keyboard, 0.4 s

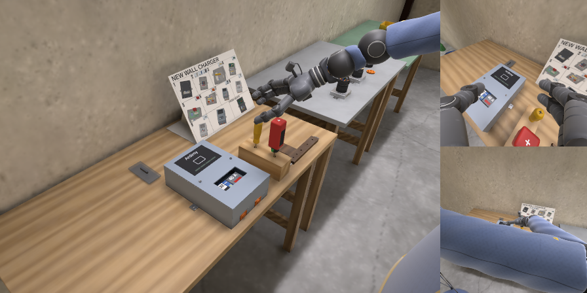R 136 496 873, -81 58 8, 9 -2 100, 107, tips 0 -69 177, 15 60 178, -15 61 178. Base. Camera 790, 1 60 80, 100 -2 0

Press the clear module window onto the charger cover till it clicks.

> a77 i1 q24 l6 x30 thumb 0 11 -1 index 0 -14 -9 middle 0 -15 -7
